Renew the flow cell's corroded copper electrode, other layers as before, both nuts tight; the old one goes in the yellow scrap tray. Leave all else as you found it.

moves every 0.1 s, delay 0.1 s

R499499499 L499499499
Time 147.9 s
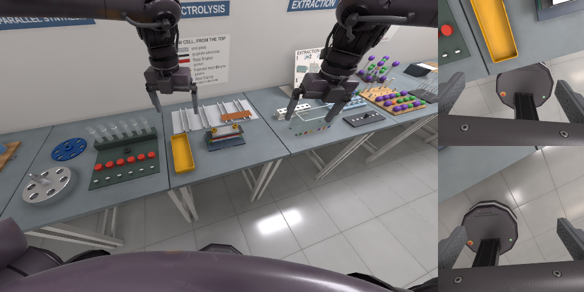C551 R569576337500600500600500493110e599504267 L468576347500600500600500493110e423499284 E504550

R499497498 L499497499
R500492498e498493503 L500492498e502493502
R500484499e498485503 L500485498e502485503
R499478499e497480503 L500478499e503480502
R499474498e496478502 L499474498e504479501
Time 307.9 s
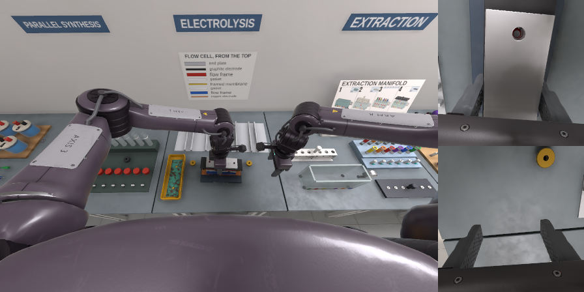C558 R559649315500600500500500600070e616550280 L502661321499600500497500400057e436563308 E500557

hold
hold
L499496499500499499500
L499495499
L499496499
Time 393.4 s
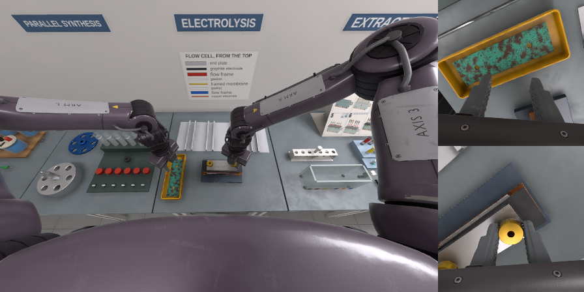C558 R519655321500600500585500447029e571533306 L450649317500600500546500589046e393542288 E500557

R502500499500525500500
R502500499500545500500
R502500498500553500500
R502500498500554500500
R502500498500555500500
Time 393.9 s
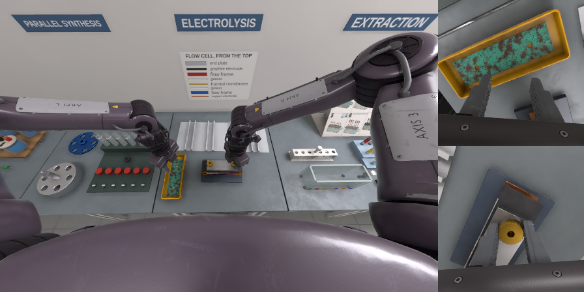C558 R519655321500600500542500409029e575538307 L450649317500600500546500589046e393542288 E500557

R502500498500554500500
R502500498500554500500
R502500498500554500500
R502500498500554500500
R502500498500554500500
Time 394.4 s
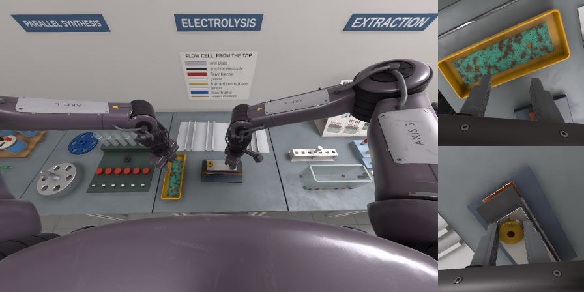C558 R519656321500600500444500417029e581548306 L450649317500600500546500589046e393542288 E500557

R502500498500554500500e504512499
R502500498500554500500
R502500498500554500500
R502500498500554500500
R502500498500554500500
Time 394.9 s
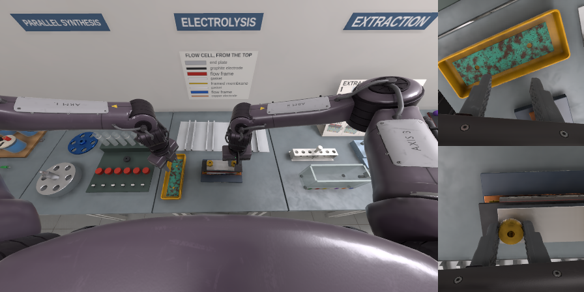C558 R519655321500600500401500517029e584556304 L450648317500600500546500589046e393541288 E500557

R501500498500554500500e502512498
R501500498500555500500e500507499
R501500498500554500500e497500501
R501500498500554500500
R501500498500554500500e498498501
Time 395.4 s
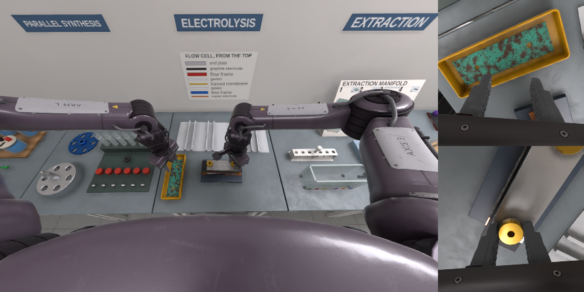C558 R518656321500600500455500589029e585560304 L450649317500600500546500589046e393542288 E500557

R501500498500554500500
R501500498500554500500e498499501
R501500498500554500500e498499501
R501500498500554500500e500501500
R501500498500554500500e500500500
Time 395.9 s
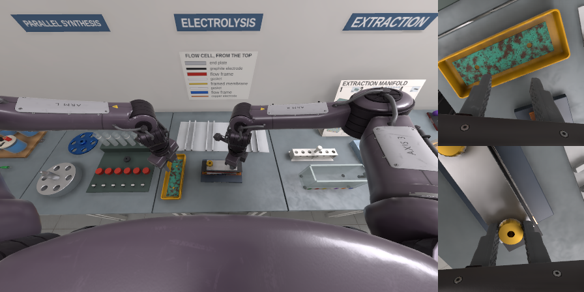C558 R518655321500600500554500584029e585559304 L450649317500600500546500589046e393542288 E500557

R502500498500549500500
R502500498500529500500
R502500498500509500500
hold
hold
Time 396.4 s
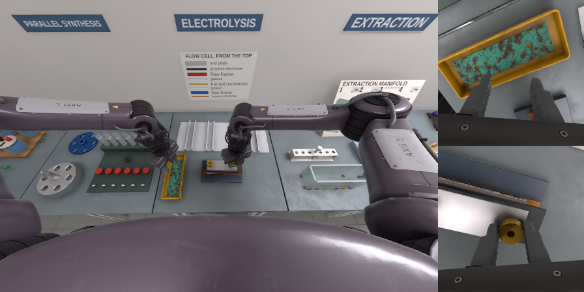C558 R519656321500600500595500532029e585561304 L450649317500600500546500589046e393542288 E500557

R501499499500500500500
hold
hold
hold
R501499499500500500500
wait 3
R501499499500500500510
R501499499500500500508
hold
hold
R501500499500499500500
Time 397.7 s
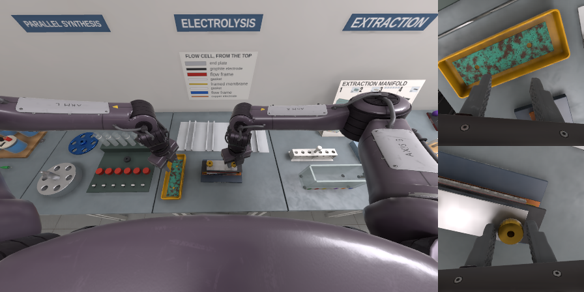C558 R518656321500600500595500531039e585561304 L450649317500600500546500589046e393542288 E500557

R501500499500483500500
R501500498500461500500
R500499498500449500500e496488503
R500499499500446500500
R501499499500446500500
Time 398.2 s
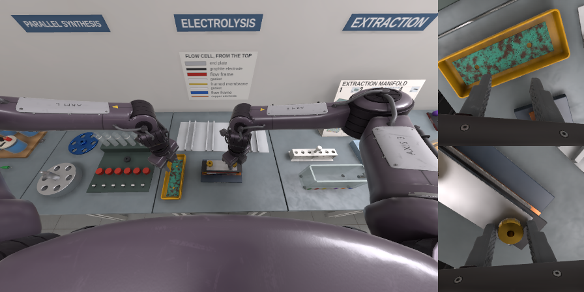C558 R519656321500600500569500573037e584558304 L450649317500600500546500589046e393542288 E500557

R501499499500446500500e494486503
R501499499500446500500
R500499499500446500500
R500499499500446501500e493486502
R501500498500446500500
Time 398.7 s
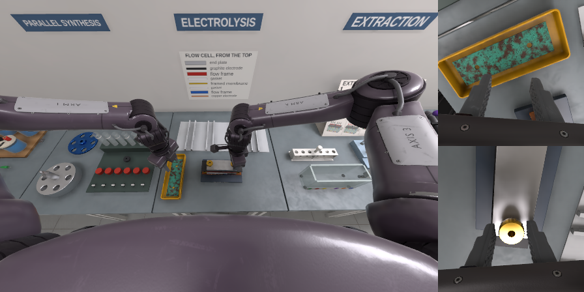C558 R518655321500600500463500593037e581549306 L450648317500600500546500589046e393541288 E500557

R501500499500446500500
R501500499500446500500
R501499500500446501500e491484501
R501499499500446500500
R501499499501446500500
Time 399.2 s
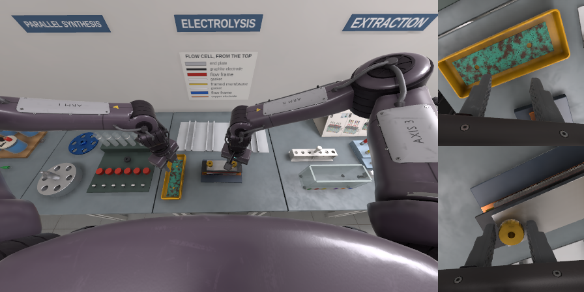C558 R519656321500600500403500525037e577543307 L450649317500600500546500589046e393542288 E500557

R500499498500446500500
R500499499500446500500e496494500
R501499499500446501500e500502500
R502500499500446500500e501500500
R501500499500446500500e501501500
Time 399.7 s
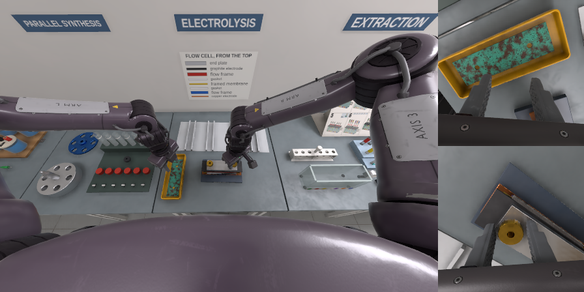C558 R519656321500600500430500429037e574538307 L450649317500600500546500589046e393542288 E500557

R501499498500446500500e500500500
R501499498500446500500e498502501
R500499499500446500500e499503501
R501500499500447500500e499499500
R501500499500463500500
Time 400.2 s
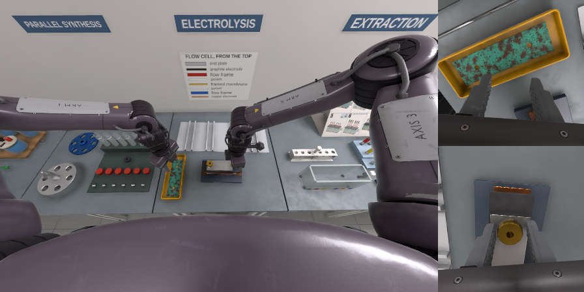C558 R519656321500600500525500403037e574539307 L450649318500600500546500589046e393542288 E500557

R501499499500485500500
hold
hold
R500499499500500500463
hold
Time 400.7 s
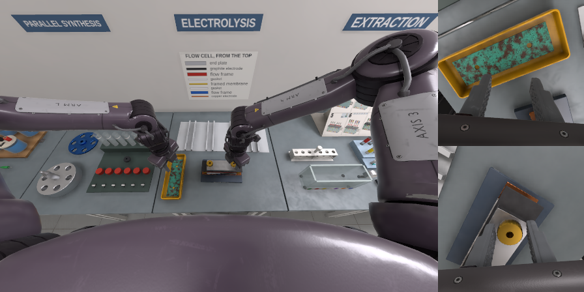C558 R519656321500600500556500417037e573537307 L450649317500600500546500589046e393542288 E500557

R501500499
R501500499
hold
R501500498500516500500
R501500499500539500500
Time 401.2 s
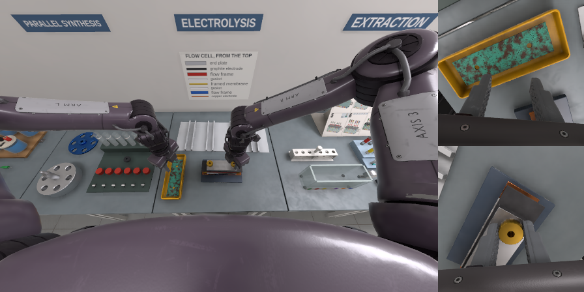C558 R519656321500600500547500412028e574538307 L450649317500600500546500589046e393542288 E500557

R501500499500551500500
R501500499500554500500
R501500499500554500500
R501500499500554500500
R501500499500554500500
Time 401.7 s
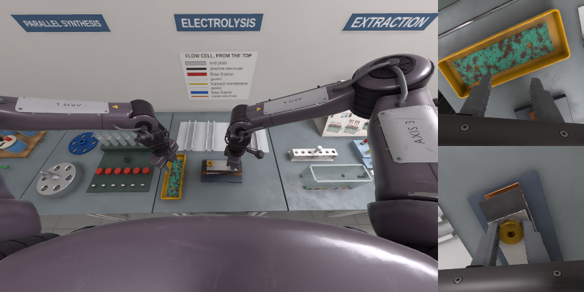C558 R518656321500600500460500408028e579545306 L450649317500600500546500589046e393542288 E500557

R501500499500554500500e506513499
R501500499500554500500
R501500499500554500500
R501500499500554500500
R501500499500554500500e504513498
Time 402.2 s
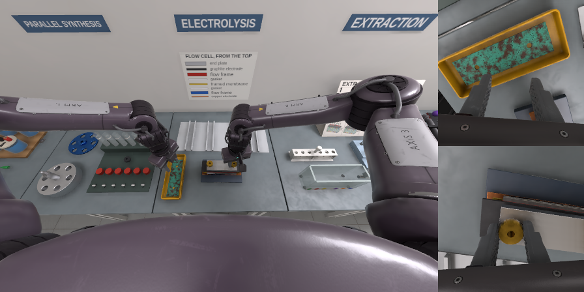C558 R518656321500600500401500488028e583553305 L450649317500600500546500589046e393542288 E500557

R501500499500554500500
R501500499500554500500
R501500499500554500500
R501500499500555500500e499503500
R501500499500554500500e498498501
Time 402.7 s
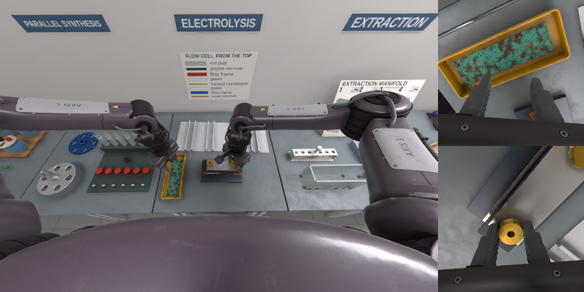C558 R518656321500600500439500580028e585561304 L450649317500600500546500589046e393542288 E500557

R501500499500554500500e497500501
R501500499500554500500e498499501
R501500499500554500500
R501500499500555500500e497500501
R501500499500555500500
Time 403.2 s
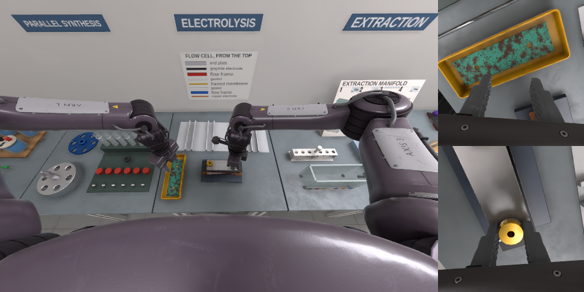C558 R518656321500600500537500593028e585561304 L450649318500600500546500589046e393542288 E500557

R501500499500555500500e498498501
R501500499500554500500e498498501
R501500499500539500500
R501500499500517500500
R501500499500505500500
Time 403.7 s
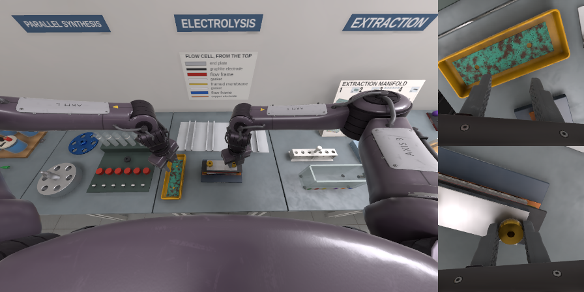C558 R518656321500600500594500534028e585560304 L450649318500600500546500589046e393542288 E500557

hold
R501500499500502500518
hold
R501500499500501500500
hold
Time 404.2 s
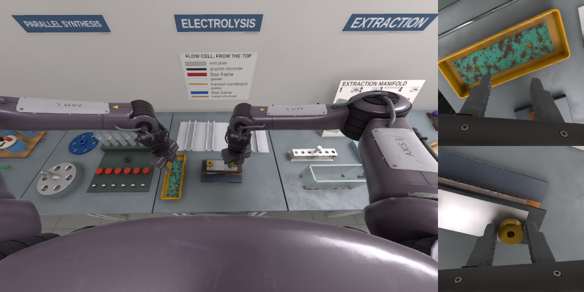C558 R518656321500600500595500532042e585561304 L450649318500600500546500589046e393542288 E500557

hold
R501496498
R501493498
R500489499
R500486499e499486502
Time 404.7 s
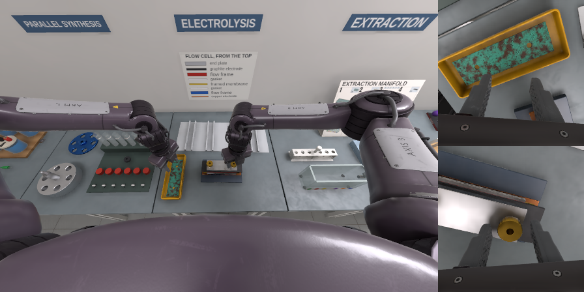C558 R519654321500600500595500532046e585560304 L450649317500600500546500589046e393542288 E500557

R506484499e502479501
R513483497e510481497
R526488495
R540496493
R549502492
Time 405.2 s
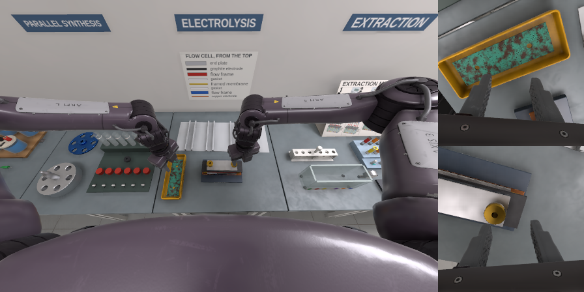C558 R527647320500600500595500532046e591552302 L450649317500600500546500589046e393542288 E500557

R554503492
R553502492e538497470
R548502492e533496469
R538502493e524498475
R526501495
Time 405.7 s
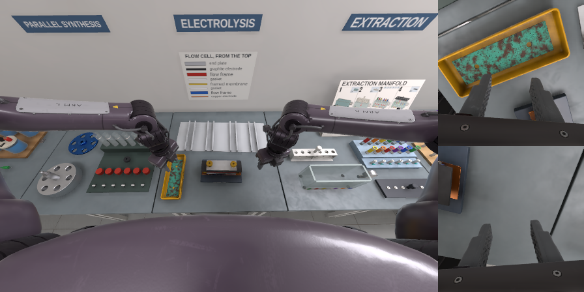C558 R554649316500600500595500532046e612551286 L449649318500600500546500589046e392542288 E500557

R514500498
hold
R500499499
hold
hold
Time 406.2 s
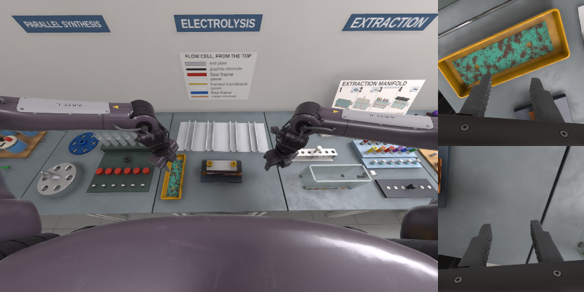C558 R559649315500600500595500532046e617551280 L450649318500600500546500589046e393542288 E500557

hold
hold
hold
hold
hold
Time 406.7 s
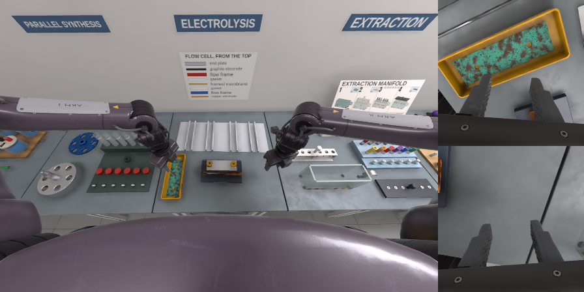C558 R559649315500600500595500532046e617551280 L449649318500600500546500589046e393542288 E500557

hold
hold
hold
hold
hold
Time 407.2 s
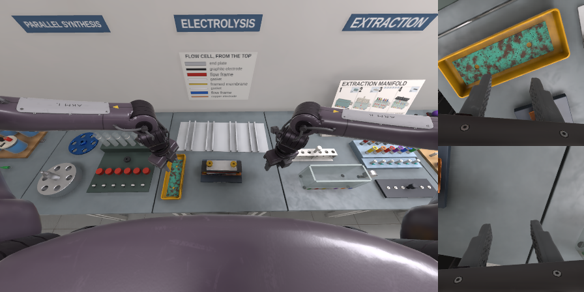C558 R559649315500600500595500532046e617551280 L449649318500600500546500589046e393542288 E500557

done
